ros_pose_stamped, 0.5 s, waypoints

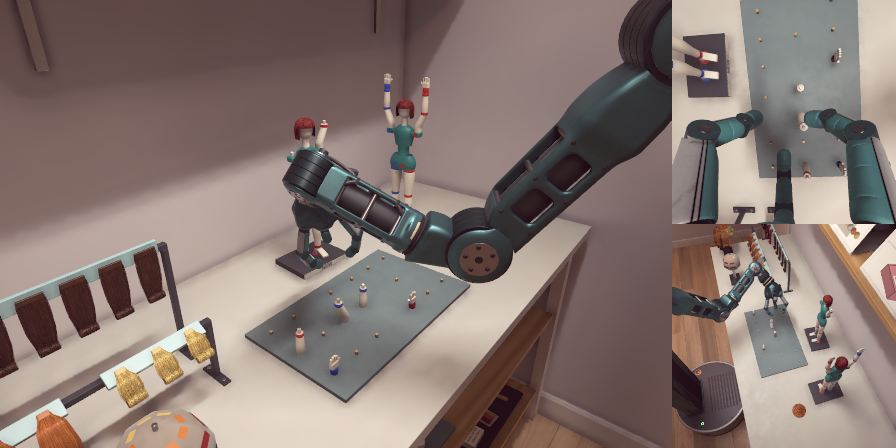R 531 109 163, 7 -34 -94, -81 53 -25, 55, tips 0 -36 153, 30 18 152, -31 18 152. Base. Camera -10 674 596, 61 -66 -44, -74 -67 -2
pose: {position: {x: 0.5306, y: 0.1092, z: 0.1625}, orientation: {x: 0.457, y: -0.872, z: 0.170, w: 0.051}}
gripper: {position: 0.0551}
thumb: {thumb_x: 0.0000, thumb_y: -0.0363, thumb_z: 0.1525}
index: {index_x: 0.0304, index_y: 0.0175, index_z: 0.1522}
middle: {middle_x: -0.0313, middle_y: 0.0181, middle_z: 0.1521}
base: {forward: 0.0000, left: 0.0000, turn_left: 0.000}

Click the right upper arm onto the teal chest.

pose: {position: {x: 0.4996, y: 0.1153, z: 0.0993}, orientation: {x: 0.457, y: -0.872, z: 0.166, w: 0.053}}
gripper: {position: 0.0548}
thumb: {thumb_x: 0.0000, thumb_y: -0.0363, thumb_z: 0.1526}
index: {index_x: 0.0306, index_y: 0.0179, index_z: 0.1523}
middle: {middle_x: -0.0313, middle_y: 0.0185, middle_z: 0.1520}
